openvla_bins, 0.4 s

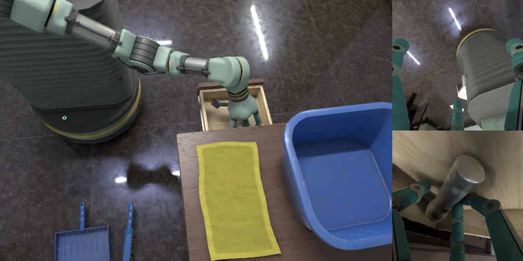R 175 2 894, 32 69 65, 78 -58 24, 30, tips 0 -52 147, 8 4 147, -8 4 146. L -128 -612 832, -6 39 92, 13 91 -38, 142, tips 0 82 147, 71 -41 147, -71 -41 147. Camera 828, 6 -40 -92

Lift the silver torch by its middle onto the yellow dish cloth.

128 128 128 128 128 128 26 128 142 129 128 128 128 128 128 128 128 128 128 128 128 128 255 128 128 128 128 128 128 128 128 128
